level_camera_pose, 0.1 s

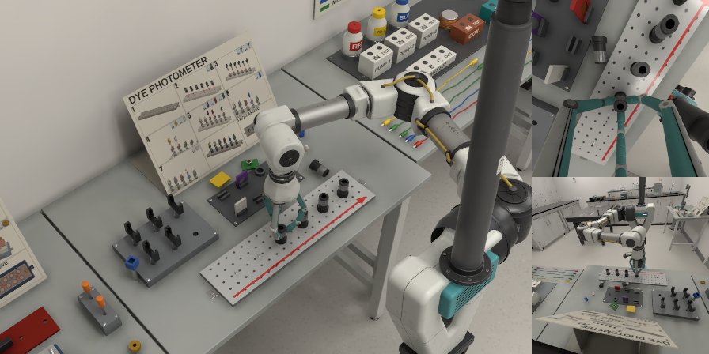R 32 1350 1030, 0 100 0, 66 0 -75, 18, tips 0 -15 199, 14 8 199, -13 9 200. Base. Camera 1406, 0 75 67, 100 0 0
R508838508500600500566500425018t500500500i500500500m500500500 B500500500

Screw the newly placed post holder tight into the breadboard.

R508837508500600500516500401003t500517494i479487491m521484490
